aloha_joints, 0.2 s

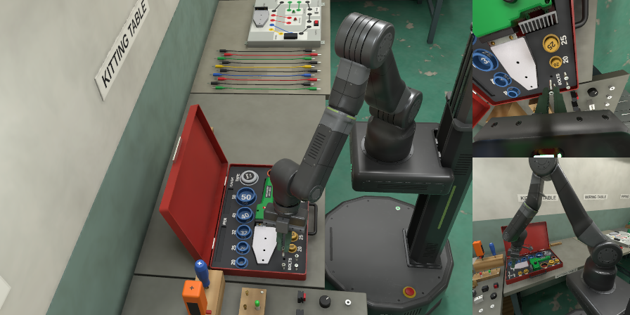R joints -56 42 95 16 27 -36, 373 408 86, 6 31 -95, -98 18 0, 9. Torso joints 435. Base. Camera 313 1118 1191, 15 -68 -72, -99 -12 -9
[-0.985, 0.735, 1.656, 0.275, 0.470, -0.635, 0.08, 0.435, 0.000, 0.000, 0.000]

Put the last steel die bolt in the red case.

[-0.986, 0.740, 1.658, 0.278, 0.464, -0.638, 0.00, 0.435, 0.000, 0.000, 0.000]
